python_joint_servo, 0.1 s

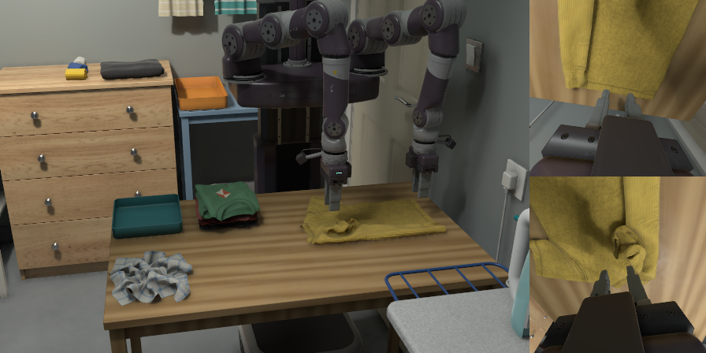R joints -33 72 -11 117 -34 2 -22, 360 -1 77, 1 -1 -100, 100 -1 1, 33. L joints 16 74 -16 134 1 -11 -107, 334 269 79, -1 0 -100, -100 0 1, 30. Torso joints 852. Base. Camera 1830 -474 792, -91 18 -38, 19 98 -1
right.servo_j([-0.572, 1.257, -0.189, 2.039, -0.602, 0.032, -0.392])
right.gripper.move(0.033)
left.servo_j([0.280, 1.288, -0.281, 2.337, 0.012, -0.199, -1.864])
left.gripper.move(0.030)
torso.move(0.852)
base.move(0.000, 0.000, 0.000)

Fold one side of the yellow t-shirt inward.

right.servo_j([-0.539, 1.253, -0.220, 1.966, -0.025, 0.152, -1.001])
left.servo_j([0.280, 1.254, -0.286, 2.362, 0.011, -0.185, -1.862])
torso.move(0.843)
